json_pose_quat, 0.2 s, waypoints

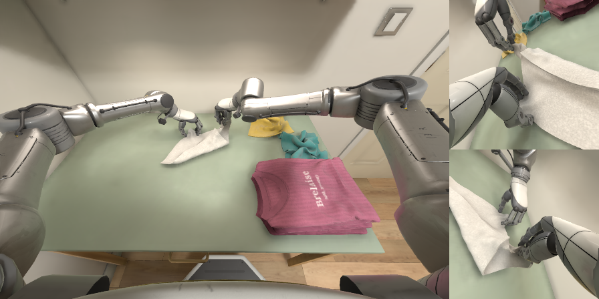R 716 2 853, 14 -1 -99, 57 82 8, 0, tips 19 50 133, 26 67 135, 6 62 136, -11 59 132. L 718 166 778, 1 -2 -100, -31 95 -2, 43, tips 13 -16 134, 25 -76 135, 6 -76 135, -11 -76 131. Base. Head 0 49. Camera 133 1 1328, 66 0 -75, 0 -100 0
{"right": {"position": [0.716, 0.002, 0.853], "rotation": [0.068, 0.301, 0.951, 0.018], "gripper": 0.000, "thumb": [0.019, 0.050, 0.133], "index": [0.026, 0.067, 0.135], "middle": [0.006, 0.062, 0.136], "ring": [-0.011, 0.059, 0.132]}, "left": {"position": [0.718, 0.166, 0.778], "rotation": [0.003, -0.158, 0.987, -0.010], "gripper": 0.043, "thumb": [0.013, -0.016, 0.134], "index": [0.025, -0.076, 0.135], "middle": [0.006, -0.076, 0.135], "ring": [-0.011, -0.076, 0.131]}, "base": [0.000, 0.000, 0.000], "head": [0.000, 0.851]}

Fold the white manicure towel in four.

{"right": {"position": [0.717, 0.002, 0.853], "thumb": [0.022, 0.081, 0.116], "index": [0.023, 0.050, 0.129], "middle": [0.006, 0.051, 0.131], "ring": [-0.011, 0.060, 0.132]}, "left": {"position": [0.718, 0.165, 0.773], "rotation": [0.002, -0.157, 0.988, -0.013], "gripper": 0.016, "thumb": [0.016, -0.045, 0.128], "index": [0.024, -0.064, 0.132], "middle": [0.006, -0.071, 0.133], "ring": [-0.011, -0.073, 0.131]}, "head": [-0.003, 0.851]}
